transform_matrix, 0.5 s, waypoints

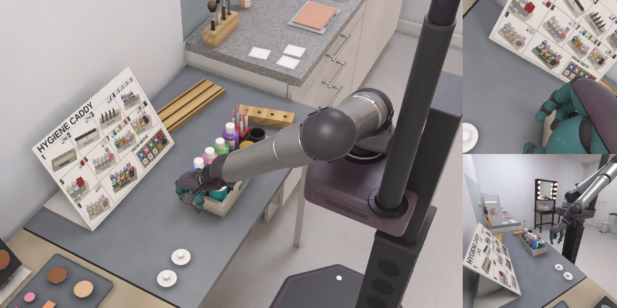R 412 253 166, 1 0 -100, 98 -22 1, 17, tips 15 24 124, 15 70 126, 6 43 73, -10 40 65, -21 40 59. Base. Camera -170 1067 1357, 35 -61 -71, -87 -49 0
matrix: 0.217 0.976 0.010 0.412 0.976 -0.217 -0.003 0.253 -0.001 0.011 -1.000 0.166; gripper: 0.017; thumb: 0.015 0.024 0.124; index: 0.015 0.070 0.126; middle: 0.006 0.043 0.073; ring: -0.010 0.040 0.065; little: -0.021 0.040 0.059
base: 0.000 0.000 0.000

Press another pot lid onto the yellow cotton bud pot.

matrix: -0.256 0.966 0.017 0.409 0.967 0.256 0.008 0.393 0.003 0.018 -1.000 0.066; index: 0.015 0.069 0.126; middle: 0.006 0.043 0.074; ring: -0.010 0.040 0.066; little: -0.021 0.039 0.060
